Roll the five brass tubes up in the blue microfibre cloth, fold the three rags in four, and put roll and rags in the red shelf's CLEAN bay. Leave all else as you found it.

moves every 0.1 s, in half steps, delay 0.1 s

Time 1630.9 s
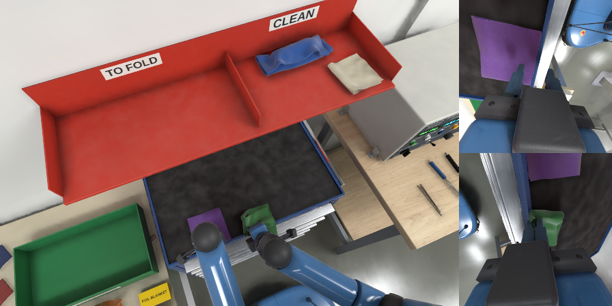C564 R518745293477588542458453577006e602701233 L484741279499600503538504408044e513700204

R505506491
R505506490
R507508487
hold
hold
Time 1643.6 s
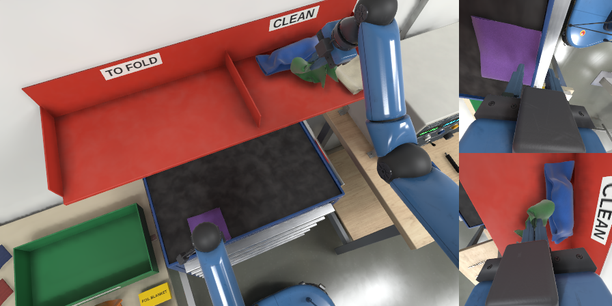C564 R557647387475592530465463586006e593637307 L484741279499600503538503408044e513700204

R502516482506502495500
R502514482504502498500
R502514480504502498500
R503512484504502498500
R503508488502500498500
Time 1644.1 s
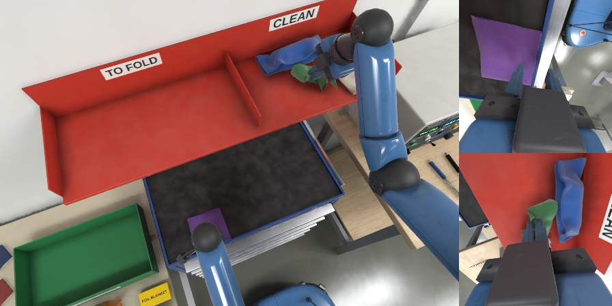C564 R558652382479591534465460585006e592647303 L484741279499600503538503408044e513700204

R501504494
hold
hold
hold
hold
R498500496502502500500
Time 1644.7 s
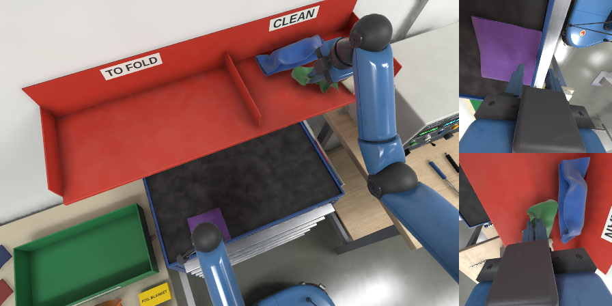C564 R558653381479592535465460585006e591649302 L484741279499600503538503408044e513700204

R495504492504502500500
R493508487506500501500
R491508485506500501500
R489508485508500501500
R489510485508500501500
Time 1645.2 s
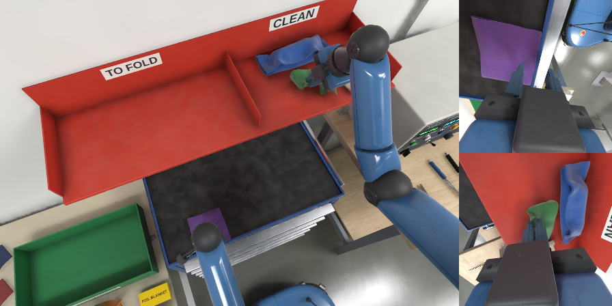C564 R556654378479590539466456583006e591654300 L484741279499600503538503408044e513700204

R491510485506500501500
R493508485506502499500
R493508485508502499500
R493508485508502501500
R492510483508502501500
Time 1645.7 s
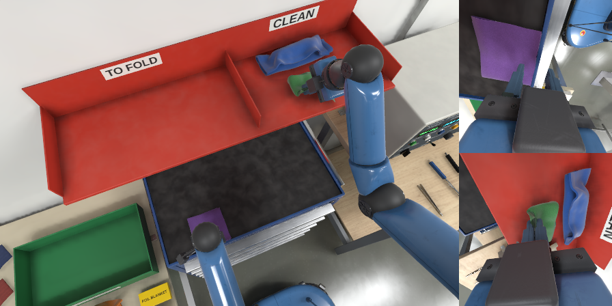C564 R554657374479586546467449580006e589661295 L484741279499600503538503408044e513700204

R492508483508500501500
R495508486508500501500
R495506492
R498502496502500500500
hold
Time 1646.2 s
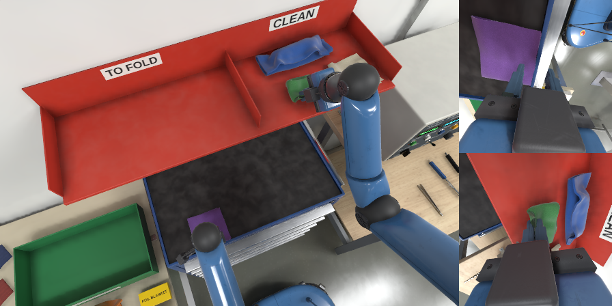C564 R552659371478583552468444577006e589667290 L484741279499600503538503408044e513700204

hold
hold
R500494504498500502500
R501486508496498504500
R503478512495494507500
R505474516493494507500
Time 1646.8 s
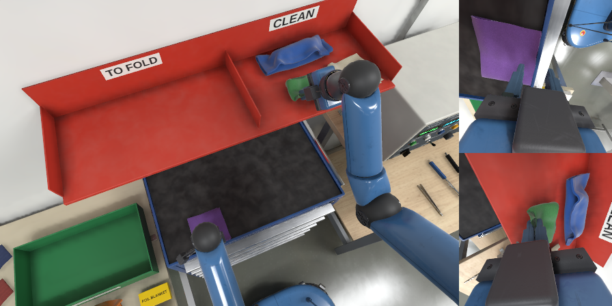C564 R552658372477583550469445577006e589666291 L484741279499600503538503408044e513700204

R505474516493494507500
R503472516493494509500
R503470516491494509500
R505470516491494509500
R507470513493504511500
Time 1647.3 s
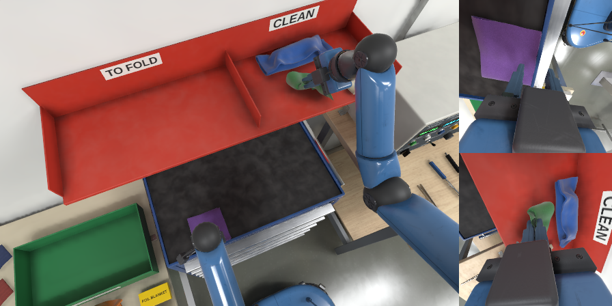C564 R553650376468585542468449579006e592657298 L484741279499600503538503408044e513700204

R509470511493516515500
R511466511493524517500
R511466511493526517500
R511466511493526517500
R513466509491526517500
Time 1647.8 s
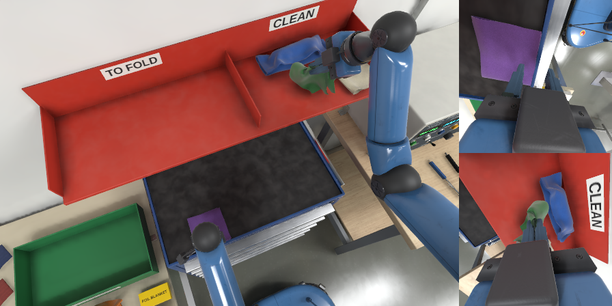C564 R555642380463583542487451586006e594650303 L484741279499600503538503408044e513700204

R513466509491526517500
R511470509493524517500
R511476507493524517500
R510482503493526517500
R510488501493526517500
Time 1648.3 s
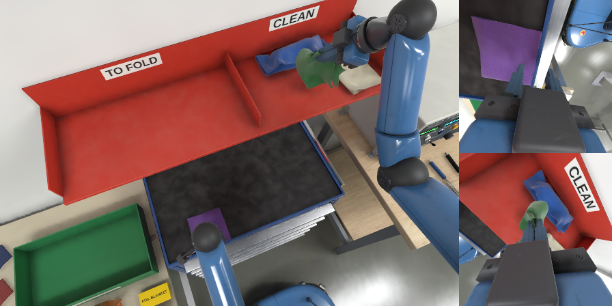C564 R558633382460580545516458589006e597646305 L484741279499600503538503408044e513700204

R510492499491526517500
R510492499491526517500
R510492501493526517500
R510492501493526517500
R510492499491526517500
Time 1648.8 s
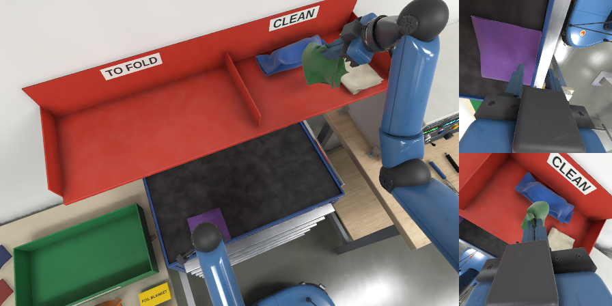C564 R561631383459577550545469584006e598648305 L484741279499600503538503408044e513700204

R510492499491524517500
R510492499493524517500
R510492499493526517500
R510492499493526517500
R512492499493526517500
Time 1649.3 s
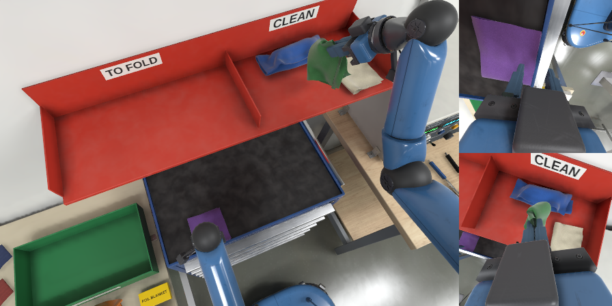C564 R564629383460574554568484572006e600650305 L484741279499600503538503408044e513700204

R512492501491526517500
R510492501491526517500
R510492499493526517500
R510494499493526517500
R510494499493524517500
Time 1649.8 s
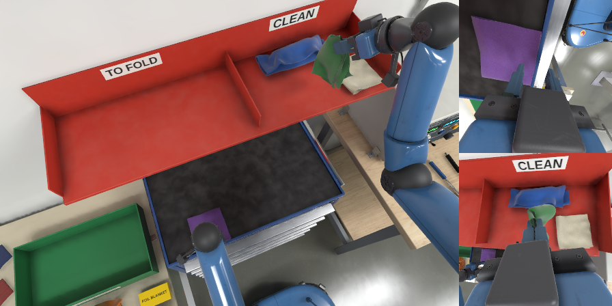C564 R567627383462571559585502553006e600651304 L484741279499600503538503408044e513700204

R510494499493520513500
R508494499495514509500
R504496500499508506500
hold
hold
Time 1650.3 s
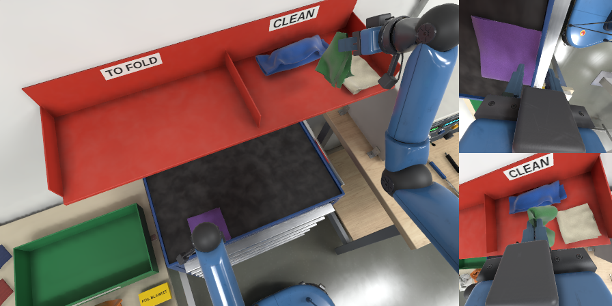C564 R569625383464570562592514538006e601651304 L484741279499600503538503408044e513700204

hold
hold
hold
R498498500
hold
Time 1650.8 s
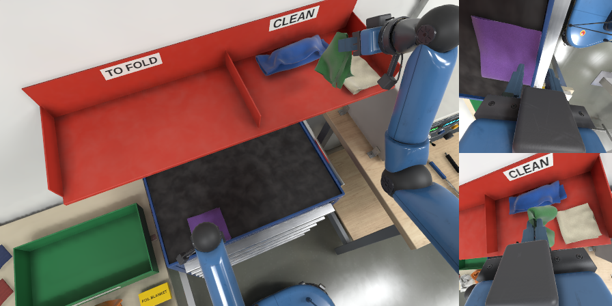C564 R569626383464570562592514538006e601651304 L484741279499600503538503408044e513700204

R500498498
hold
hold
hold
hold
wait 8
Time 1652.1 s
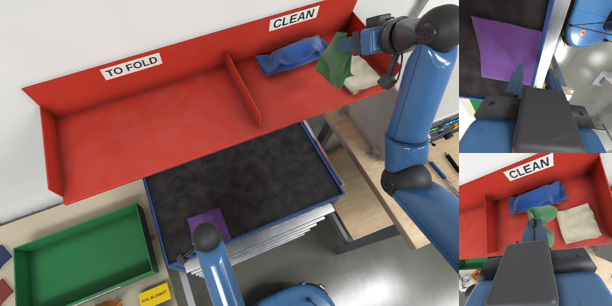C564 R569625383464570562592514538006e601651304 L484741279499600503538503408044e513700204

hold
hold
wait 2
R502504502504500500500
R504510504508502501500
R506516503512502505500
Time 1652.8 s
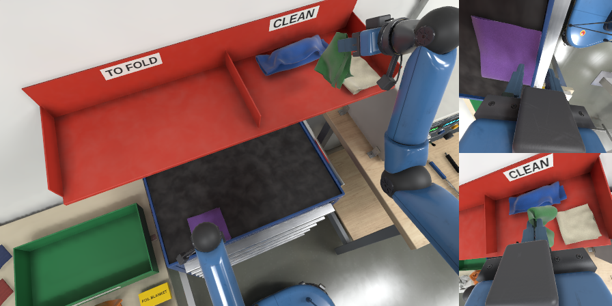C564 R569626383464569563592513538006e601652304 L484741279499600503538503408044e513700204

R508518503516502505500
R509520505518502504500
R509520505518502504500
R507522505516502503500
R504522504512502501500
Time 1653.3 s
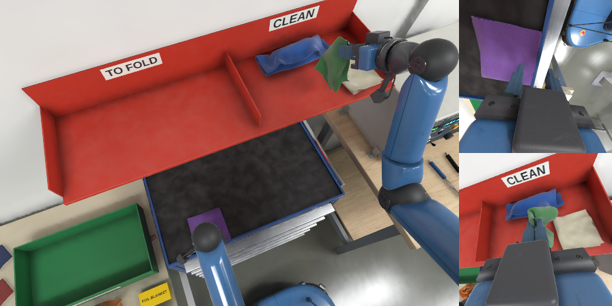C564 R571632385463556574592511538006e603663298 L484741279499600503538503408044e513700204

R500520502510500499500
R498522500506500497500
R498524498504500498500
R498522498506500495500
R496522498506500495500
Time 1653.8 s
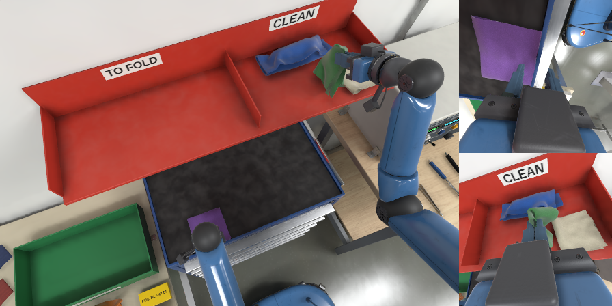C564 R571638385464552578592507538006e604670292 L484741279499600503538503408044e513700204

R494520497504500496500
R491520495503502494500
R489520493503502492500
R485520491501500490500
R483518491501500490500
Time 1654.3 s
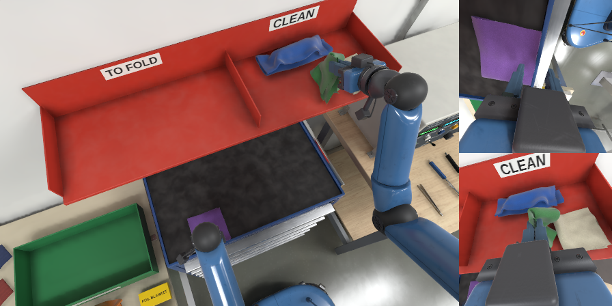C564 R569644384468551580593499538006e602675288 L484741279499600503538503408044e513700204

R485518491501500490500
R485518491501500490500
R485516491501500490500
R483516491501500490500
R483516491499500490500
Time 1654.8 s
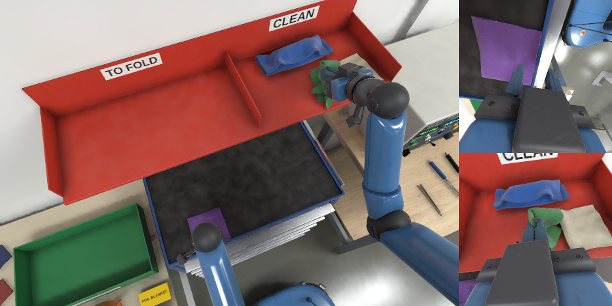C564 R564649382473553580592490538006e599677284 L484741279499600503538503408044e513700204

R483516491499502488500
R481516492499502488500
R483516491499500490500
R487514491499500492500
R491510493
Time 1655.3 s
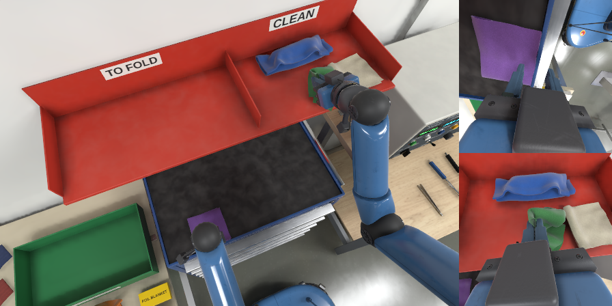C564 R560654379479556580591481538006e595678282 L484741279499600503538503408044e513700204

R494504497500500498500
hold
hold
hold
R504492500500500502500
R506482501498500504500
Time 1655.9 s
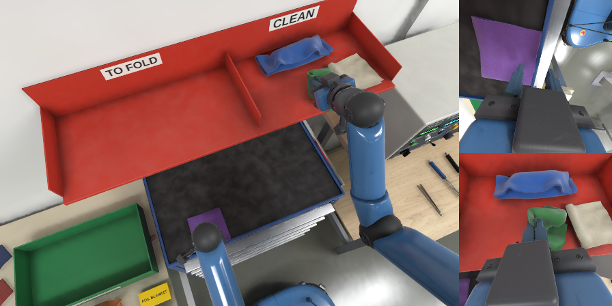C564 R559655379480557580590479538006e594678281 L484741279499600503538503408044e513700204

R508474503497500506500
R510470503495500509500
R510466505495500509500
R510466505495500509500
R510466503495500509500
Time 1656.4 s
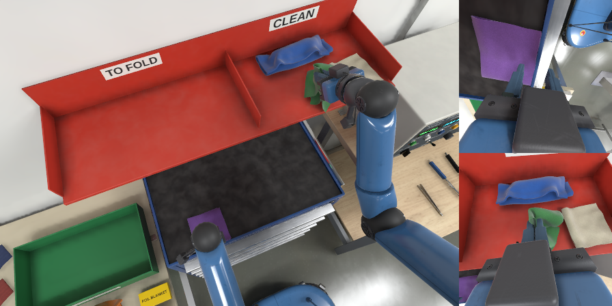C564 R561648380476558578591486538006e595674286 L484741279499600503538503408044e513700204

R510468503497498506500
R506468499502488500500
R502468496507478491500
R501468494509474487500
R501468494509472487500
